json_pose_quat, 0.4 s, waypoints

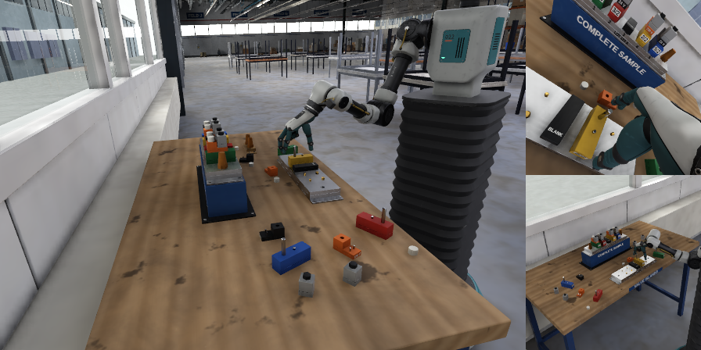R 552 -312 967, 2 1 -100, 86 -51 1, 91, tips 15 -5 125, 24 100 126, 6 101 126, -10 43 57, -22 41 51. Base. Camera 1407 452 1327, -62 -69 -37, -74 68 -4
{"arm": {"position": [0.552, -0.312, 0.967], "rotation": [0.000, -0.868, -0.497, -0.009], "gripper": 0.091, "thumb": [0.015, -0.005, 0.125], "index": [0.024, 0.100, 0.126], "middle": [0.006, 0.101, 0.126], "ring": [-0.010, 0.043, 0.057], "little": [-0.022, 0.041, 0.051]}, "base": [0.000, 0.000, 0.000]}

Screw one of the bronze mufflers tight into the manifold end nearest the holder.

{"arm": {"position": [0.550, -0.335, 0.979], "rotation": [0.003, -0.868, -0.497, -0.007], "gripper": 0.094, "thumb": [0.015, -0.007, 0.125], "index": [0.024, 0.101, 0.125], "middle": [0.006, 0.102, 0.126], "ring": [-0.010, 0.041, 0.064], "little": [-0.021, 0.040, 0.058]}}
